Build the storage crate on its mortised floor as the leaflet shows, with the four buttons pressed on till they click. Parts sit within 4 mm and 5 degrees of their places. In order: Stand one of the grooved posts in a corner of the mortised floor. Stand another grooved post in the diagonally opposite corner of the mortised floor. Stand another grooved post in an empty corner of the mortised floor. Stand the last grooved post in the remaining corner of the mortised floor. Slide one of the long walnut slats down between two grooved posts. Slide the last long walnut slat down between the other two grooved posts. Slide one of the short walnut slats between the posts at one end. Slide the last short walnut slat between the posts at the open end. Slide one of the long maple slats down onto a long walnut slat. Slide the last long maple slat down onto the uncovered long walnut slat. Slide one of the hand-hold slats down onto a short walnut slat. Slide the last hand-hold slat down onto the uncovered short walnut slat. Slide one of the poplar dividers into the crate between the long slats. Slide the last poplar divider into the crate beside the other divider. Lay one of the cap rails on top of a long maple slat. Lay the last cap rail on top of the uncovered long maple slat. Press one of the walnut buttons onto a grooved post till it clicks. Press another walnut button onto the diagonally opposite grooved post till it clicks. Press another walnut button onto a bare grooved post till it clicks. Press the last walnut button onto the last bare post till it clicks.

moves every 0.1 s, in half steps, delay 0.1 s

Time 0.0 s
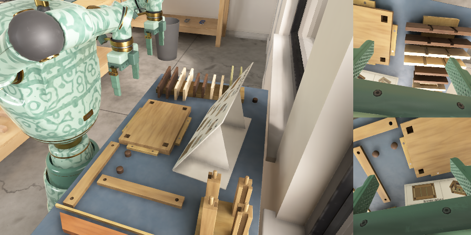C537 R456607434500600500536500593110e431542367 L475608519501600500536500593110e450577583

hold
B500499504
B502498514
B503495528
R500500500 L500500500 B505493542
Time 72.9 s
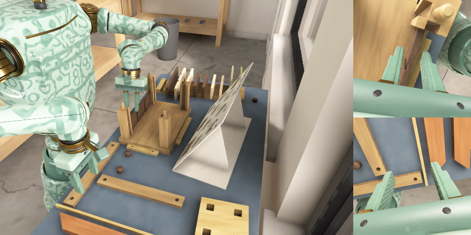C537 R439635358500600500469500405056e371569334 L456640451497598478401501516027e479594531

L560450583500428500500
L563462587502424501500
L561468588502420501500
L557474588502418501500
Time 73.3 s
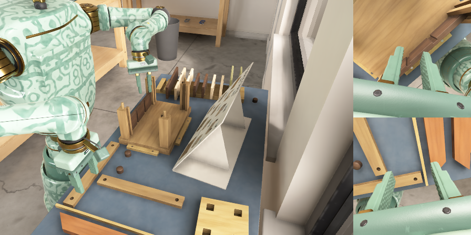C537 R439635358500600500469500405056e371569334 L470629470509597480409500459027e477580552

L553478587502420501500
L550480588503420499500
L547482589503418499500
L543486588503420499500
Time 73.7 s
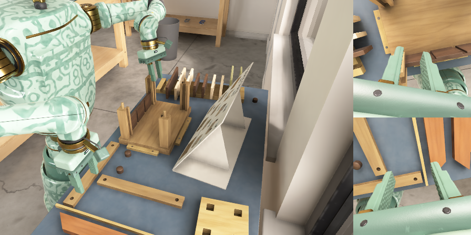C537 R439635358500600500469500405056e371569334 L480625488519598488446500416027e470574567

L537488589502420501500
L535488592502420501500
L531490595503420499500
L528492595503420499500
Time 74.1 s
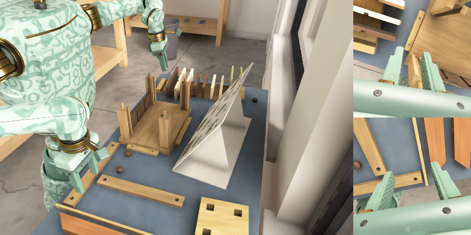C537 R439635358500600500469500405056e371569334 L486623504521598498493499400027e464571575

L524496598503418499500
L522500601500418500500
L518504603502420501500
L519508606502420501500
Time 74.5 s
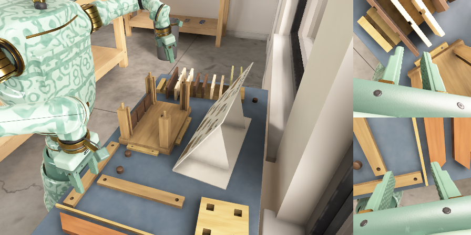C537 R439635358500600500469500405056e371569334 L491622524519598509548499412027e455571585

L517518609503420499500
L517530609503424499500
L517542605503428499500
L515550589502440501500
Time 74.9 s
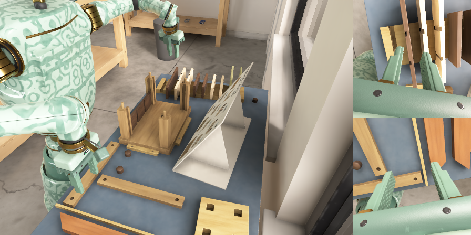C537 R439635358500600500469500405056e371569334 L495628549509598518590500457027e443575594

L511554567502456501500
L507550543501472498500
L503536521501488498500
L500520507
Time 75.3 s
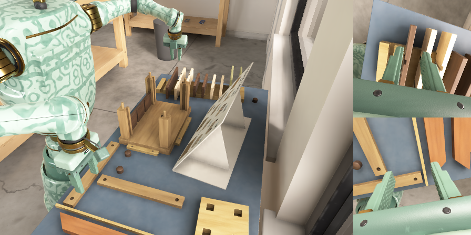C537 R439635358500600500469500405056e371569334 L497637559505598520598500478027e441577595

L499508502
hold
hold
hold
L498514499
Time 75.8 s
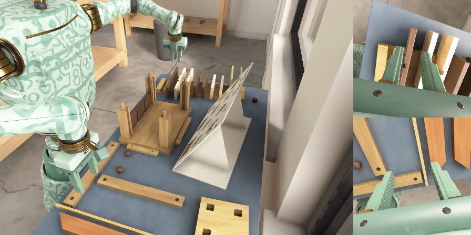C537 R439635358500600500469500405056e371569334 L497639559505598520597500478027e441578596

L497530501500498500500
L497552501
L498562499499498497500
L498558499
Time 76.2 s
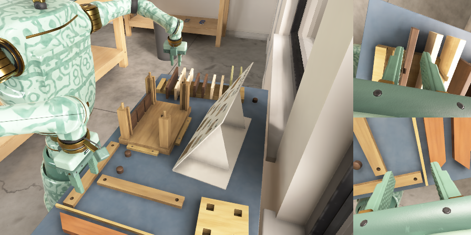C537 R439635358500600500469500405056e371569334 L497649559505598520598500479027e442579595

L497544501
L497532501
L497522501
L500510500
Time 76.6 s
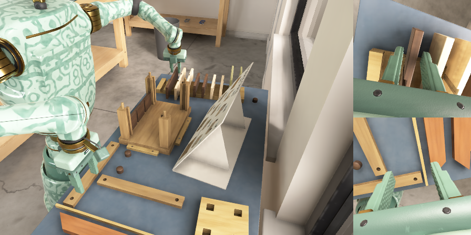C537 R439635358500600500469500405056e371569334 L497656559505598520598499479027e443580594

hold
hold
hold
L499500502500500500473
hold
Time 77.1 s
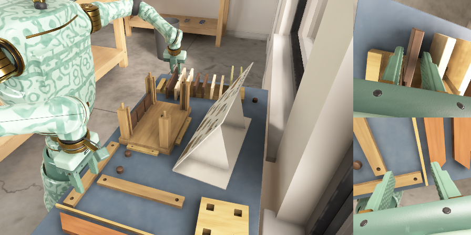C537 R439635358500600500469500405056e371569334 L497657559505598520598499479027e443581594

hold
hold
L500490500
L500476500
L500456500
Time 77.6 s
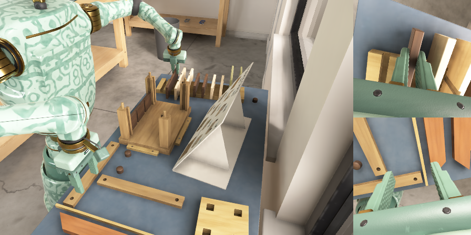C537 R439635358500600500469500405056e371569334 L497656559505598520598499479011e443580594

L500440500
L500442500
L501456498
L500476500
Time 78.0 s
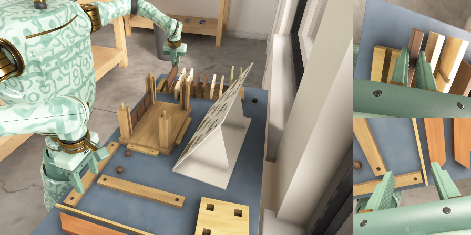C537 R439635358500600500469500405056e371569334 L497645559506598520598499479011e441579596

L500490500
hold
hold
L501488488
L500476474e518488490
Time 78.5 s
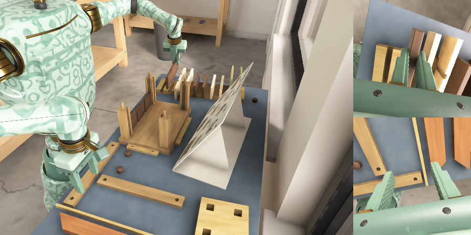C537 R439635358500600500469500405056e371569334 L497643559505598520598499479011e441578596

L503462449500502500500e532480480
L505450427
L505444412499504502500
L506442408499504502500
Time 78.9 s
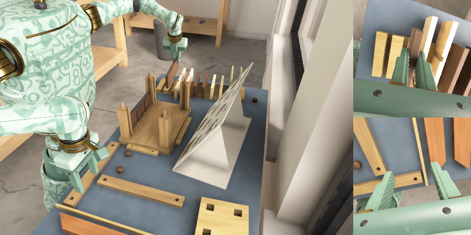C537 R439635358500600500469500405056e371569334 L498636549506598520598499478011e447575592

L505442405499504502500
L506442403500504500500
L508442405500504500500
L507442406500504500500
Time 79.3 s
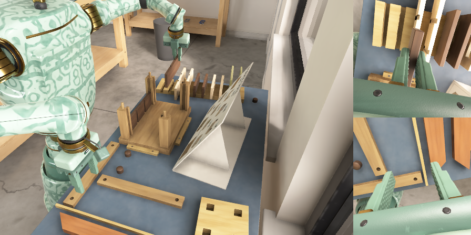C537 R439635358500600500469500405056e371569334 L499624530506598520597500475011e459568581

L505444405499506502500
L505444405
L506444403498504499500
L506444403498504499500
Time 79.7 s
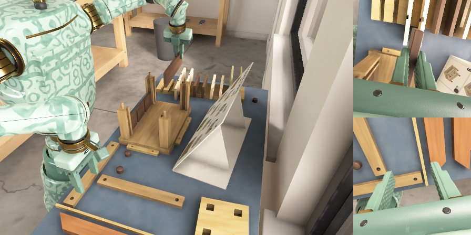C537 R439635358500600500469500405056e371569334 L500611508505598520596501472011e470556561

L507450402
L506458401498502499500
L506482401
L506504403
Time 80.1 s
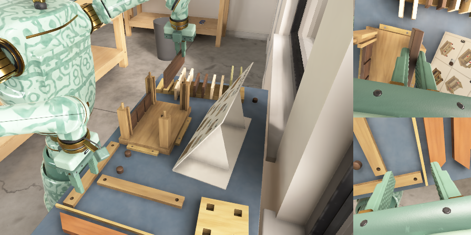C537 R439635358500600500469500405056e371569334 L502603489506598520595501470011e473550546

L505530427
L503546456
L501542484
L499530497
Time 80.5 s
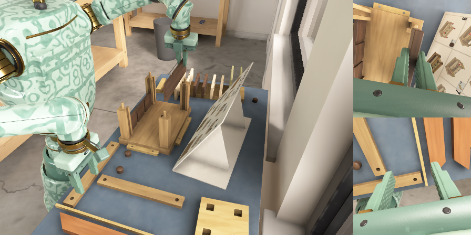C537 R439635358500600500469500405056e371569334 L503608473506598520595500470011e477553531

L499514502
hold
hold
hold
L500510500
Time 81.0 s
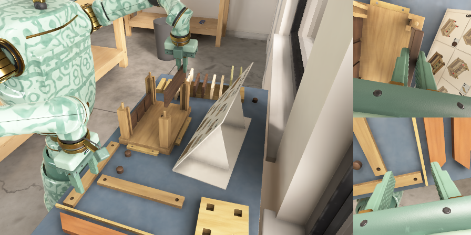C537 R439635358500600500469500405056e371569334 L503611473506598520595500470011e477555531

L498524499499500502500
L498532499
L498530499
L498526499
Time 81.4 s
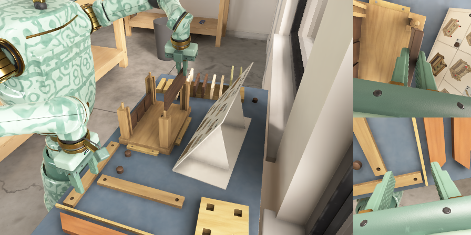C537 R439635358500600500469500405056e371569334 L503615473505598520595501470011e478557531

L497520501
L497514501
L499508502
L500504500
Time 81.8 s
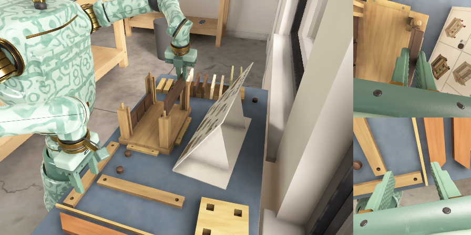C537 R439635358500600500469500405056e371569334 L503620473505598519595501470011e479560531

hold
hold
hold
L497512501
L497530501
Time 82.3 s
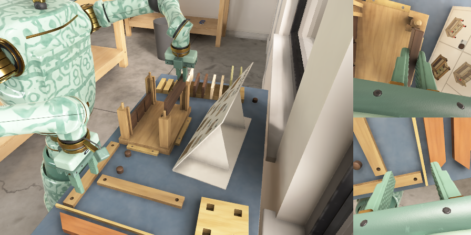C537 R439635358500600500469500405056e371569334 L503621473505598519595501470011e479561531

L499554502
L500572500
L497582501
L497580501498502499500
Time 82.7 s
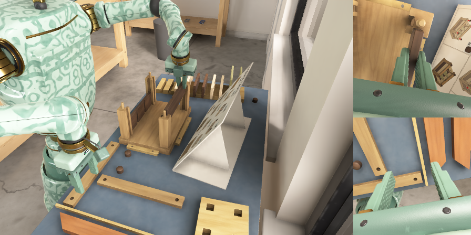C537 R439635358500600500469500405056e371569334 L503634473505598520595501470011e480570530

L497572501
L497562501
L498546499
L498530499
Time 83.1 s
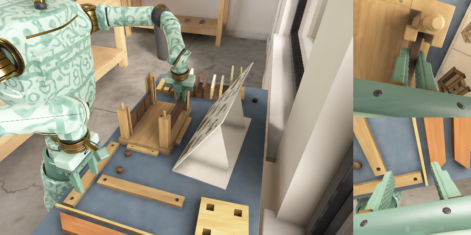C537 R439635358500600500469500405056e371569334 L503647473506598519595500470011e481577530

L499518502
L499512502
L499506502
hold
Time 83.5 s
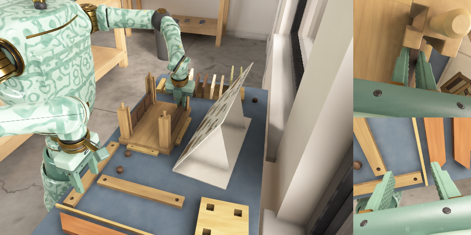C537 R439635358500600500469500405056e371569334 L503652473506598519595500470011e481580530

hold
L500498500
hold
hold
hold
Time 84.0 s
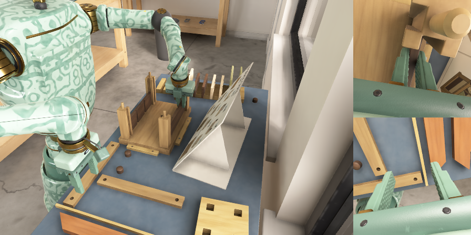C537 R439635358500600500469500405056e371569334 L503652473506598519595500469011e481580530

L499500502500500500516
hold
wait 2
L498498499
L498490499
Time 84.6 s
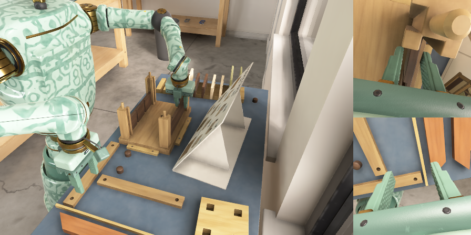C537 R439635358500600500469500405056e371569334 L503652473506598519595500469027e481580530

L498476499
L501460498
L504446498
L524434489
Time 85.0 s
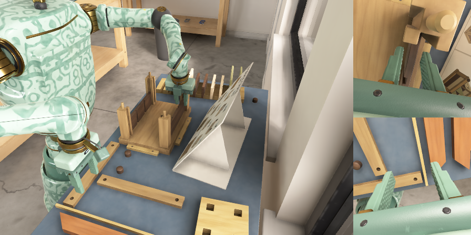C537 R439635358500600500469500405056e371569334 L503648473506598519595500469027e481578530

L549428480
L568432487
L578438506
L570452539500498500500
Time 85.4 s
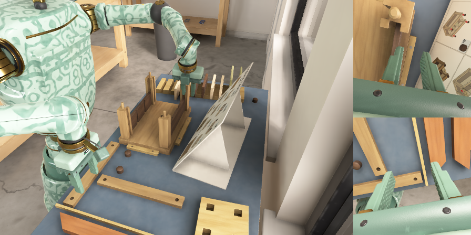C537 R439635358500600500469500405056e371569334 L512634470505598519595501469027e481571526

L556464571501496498500
L541476594501496498500
L530484604
L520490607500496500500
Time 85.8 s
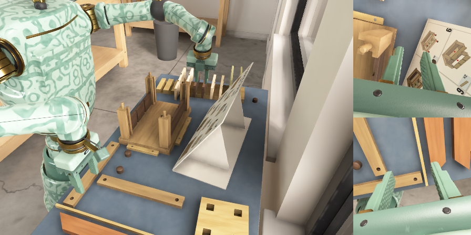C537 R439635358500600500469500405056e371569334 L524626483505598519596501471027e480569532

L513496607
L508500608501496498500
L504504610501494498500
L500510608
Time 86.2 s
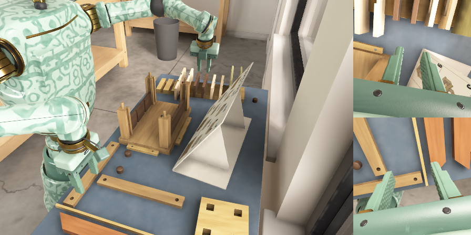C537 R439635358500600500469500405056e371569334 L527625508505598519597500474027e476570553

L499516607502496501500
L495524602502496501500
L491534597500496500500
L489540582500496500500
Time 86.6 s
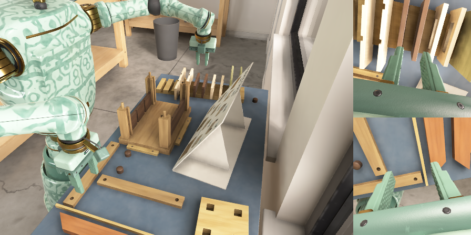C537 R439635358500600500469500405056e371569334 L527630530505598520597500477027e469574568

L491544564
L496536536
L496528517
L497516505
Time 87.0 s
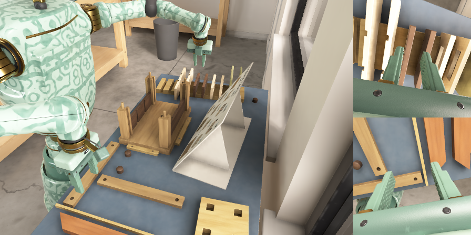C537 R439635358500600500469500405056e371569334 L526638541504598520598500478027e466578574

hold
hold
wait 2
L500498500
L501498498
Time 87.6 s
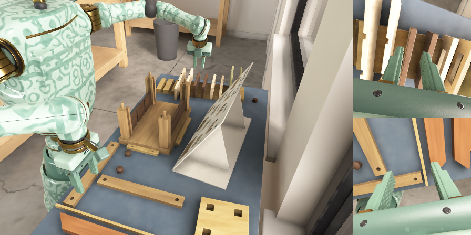C537 R439635358500600500469500405056e371569334 L525639541505598520598500478027e466578574

hold
hold
hold
L497512501
L496530499
